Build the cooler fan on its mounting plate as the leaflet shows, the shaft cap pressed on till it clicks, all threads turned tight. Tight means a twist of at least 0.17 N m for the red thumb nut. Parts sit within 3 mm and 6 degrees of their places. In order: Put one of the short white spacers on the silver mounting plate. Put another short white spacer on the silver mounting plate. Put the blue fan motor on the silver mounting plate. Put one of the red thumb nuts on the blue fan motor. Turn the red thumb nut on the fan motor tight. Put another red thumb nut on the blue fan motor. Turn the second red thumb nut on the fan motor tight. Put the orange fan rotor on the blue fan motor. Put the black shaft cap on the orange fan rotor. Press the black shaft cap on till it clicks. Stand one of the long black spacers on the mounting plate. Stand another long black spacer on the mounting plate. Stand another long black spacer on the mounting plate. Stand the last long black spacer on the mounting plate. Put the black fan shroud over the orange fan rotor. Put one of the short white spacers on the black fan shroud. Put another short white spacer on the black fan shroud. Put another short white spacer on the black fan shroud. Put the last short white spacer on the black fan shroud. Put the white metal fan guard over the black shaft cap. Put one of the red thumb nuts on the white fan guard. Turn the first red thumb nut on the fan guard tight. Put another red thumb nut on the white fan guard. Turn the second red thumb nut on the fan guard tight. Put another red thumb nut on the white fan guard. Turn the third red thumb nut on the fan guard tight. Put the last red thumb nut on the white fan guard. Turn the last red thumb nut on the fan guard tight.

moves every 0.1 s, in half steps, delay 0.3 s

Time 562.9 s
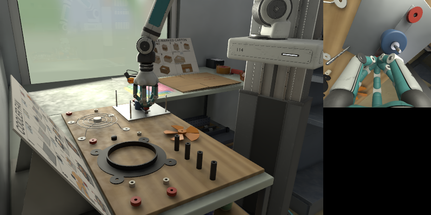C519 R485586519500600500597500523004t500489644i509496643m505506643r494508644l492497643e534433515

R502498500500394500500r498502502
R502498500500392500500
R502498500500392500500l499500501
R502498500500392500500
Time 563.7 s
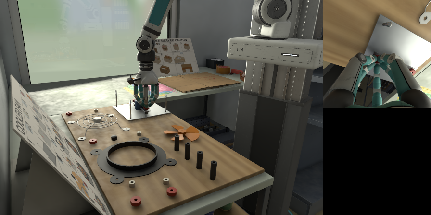C519 R485585519500600500490500599012t500486647i513496646m508511646r491511647l486495647e534433515

R502500500500392500500
R504498501500392500500
R502498500500392500500
R502498500500392500500
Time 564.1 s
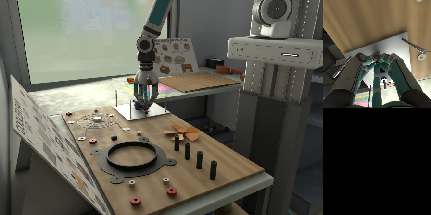C519 R485585519500600500422500563012t500486647i513496646m508511646r491511647l486495647e534433515

R502498500500392500500
R502498500500392500500
R502498500500394500500
R502498500500394500500
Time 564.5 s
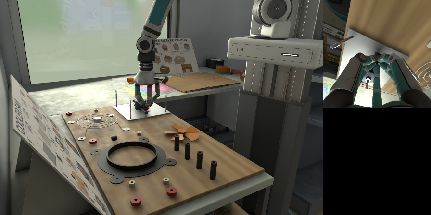C519 R485585519500600500402500478012t500486647i513496646m508511646r491511647l486495647e534433515

R502498500500392502500
R502498500500392502500
R504498501500392500500
R502498500500392500500
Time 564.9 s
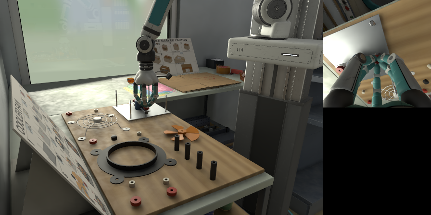C519 R485585519500600500438500421012t500486647i513496646m508511646r491511647l486495647e534433515

R502498498500392500500
R502498500500392502500
R502498500500394502500
R502498500500394500500
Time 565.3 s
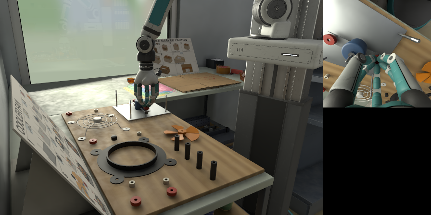C519 R485585519500600500513499401012t500486647i513496646m508511646r491511647l486495647e534433515

R502500500500394500500
R502506500500424502500
R502514500500468502500
R504514501500524500500
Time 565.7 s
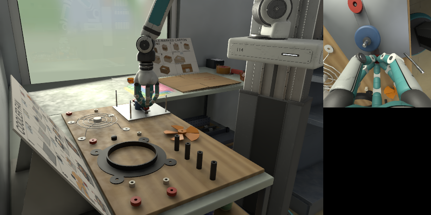C519 R485585518500600500585499448012t500486647i513496646m508511646r491511647l486495647e534433515

R502512500500574500500i501500501m501501501
R502512498500600500500i502500502
R502512498500608500500i503500502m502502502
R502512498500610500500
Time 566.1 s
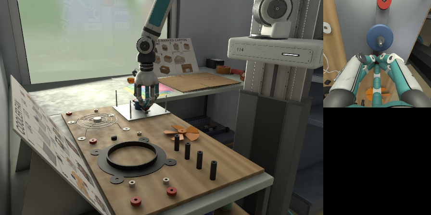C519 R485586519500600500593500462012t500486647i512495645m507510645r491511647l486496647e533434515

R502510498500612500500i504500503m502502503
R502510498498612500500
R502512500498610500500i504501503m502503503
R502512500500610500500i505501503m503504503
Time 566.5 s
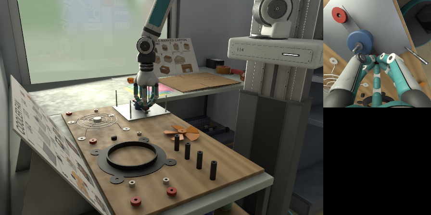C519 R485586519500600500533500406012t500486647i512495645m507510645r491511647l486496647e533434515

R502512500500610500500
R502512500500610500500i506501503m503504503
R502512500500610500500
R502512500500610500500i507501503m504505503
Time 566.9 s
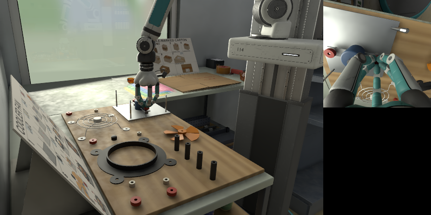C519 R485586519500600500465500406011t500486647i511495646m507510646r491511647l486496647e533434515

R502512500500610500500
R502512500500610498500i508501503
R502512500500610498500m504506504
R502512500500612498500
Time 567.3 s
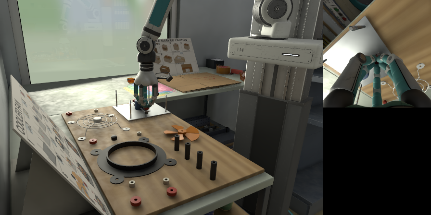C519 R485586518500600499409499459011t500486647i511495646m507510646r491511647l486496647e533434515

R502512500500612500500i509502504m505506504
R504512501500610500500m505507504
R504510499500610498500
R502512498500610498500i509502504m505507504
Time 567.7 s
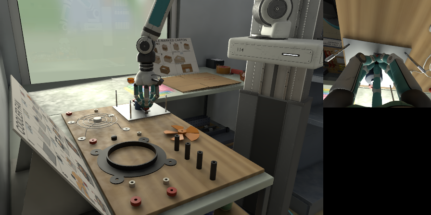C519 R485586519500600499407500536011t500486647i512495646m507510646r491511647l486496647e533434515

R502512500500610498500i509501504m505507504
R502512500500610498500
R502512500500610498500
R502512500500610498500i510500504m506507504
